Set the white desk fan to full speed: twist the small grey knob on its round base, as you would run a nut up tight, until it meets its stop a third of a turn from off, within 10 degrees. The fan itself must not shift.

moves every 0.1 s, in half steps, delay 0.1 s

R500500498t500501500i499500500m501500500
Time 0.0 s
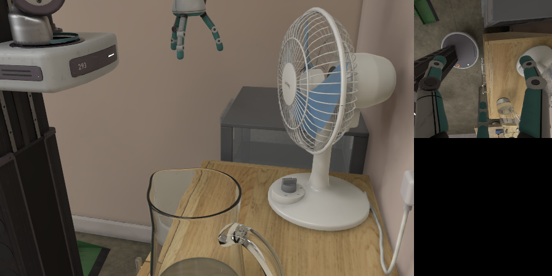C523 R487533467503600501566499425119t500431623i559534623m441534623e450434452

R501502496501496496500t500504501i495497502m505497502
R504506491504490489500t500515504i480488505m520488505
R511516482506480476500t500504500i497498500m503498500
R519528472507468464500t500503499i499500498m501500498
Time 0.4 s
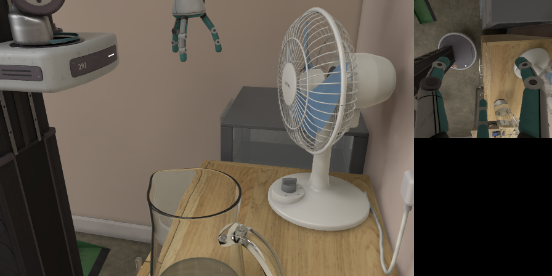C523 R488534466508600503569496428104t500439626i550529626m450529626e449434451

R526538464502456457500t500504498i501501497m499501497
R531546459495448452500t500506501i492496501m508496501
R534548455485442454500t500501499i498499499m502499499
R535550450476440460500t500503499i493496499m507496499
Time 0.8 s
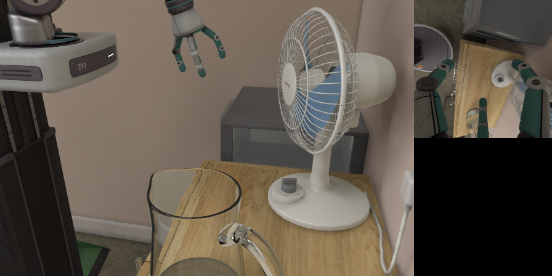C523 R494542460535593509584473453097t500444625i548527625m452527625e452435449

R535552448467440468500t500508498i495497498m505497498
R532554447462440473500t500510499i493496499m507496499
R530554447459440478500t500509500i492495500m508495500
R528554446456440484500t500507500i496498500m504498500
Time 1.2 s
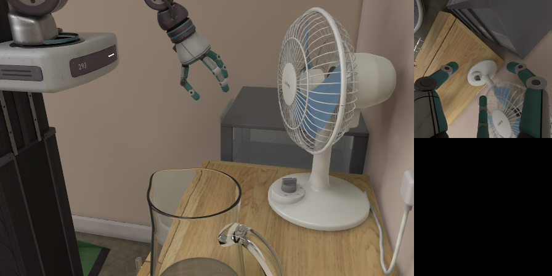C523 R501553451551586507586449499082t500452623i541524623m459524623e466445446

R526554446453440489500t500506500i496498500m504498500
R526554444451440491500t500499500i494497499m506497499
R526554444450440494500t500510499i480488496m520488496
R524552444450442494500t500502500i499499500m501499500
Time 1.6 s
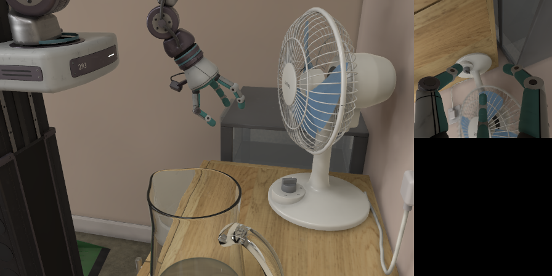C523 R507564441556583501572451549070t500456623i535520623m465520623e477458440

R524552446448442496500t500513498i490494498m510494498
R526554446446440496500t500498500i509505501m491505501
R528554446446442494500
R528552447446444494500t500494501
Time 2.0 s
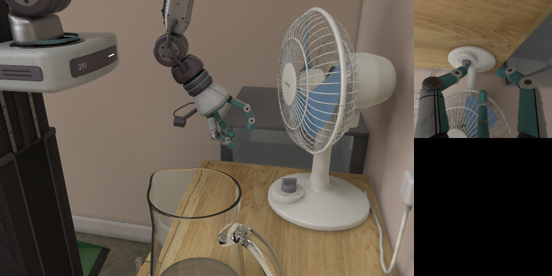C523 R514576430561579494537479590060t500462623i531518623m469518623e484474432

R527548452448448496500
R524542458453454497500
R518532466463464497500
R511522475473476499500
